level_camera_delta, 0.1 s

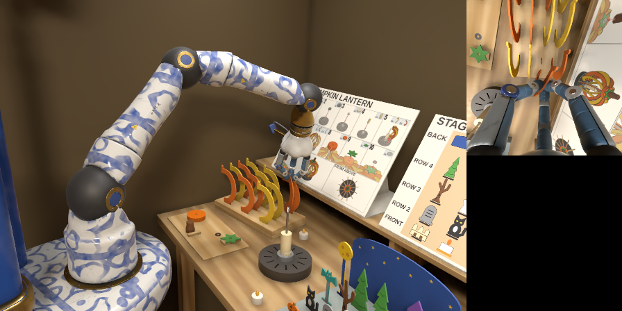R 168 439 1100, -9 95 29, 96 0 28, 0, tips 0 -9 146, 5 3 146, -5 3 146. Base. Camera 616, 0 33 95, 100 -1 0

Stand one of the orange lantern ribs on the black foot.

R500495476494539499533t500526483i469481472m529482472 B500500500
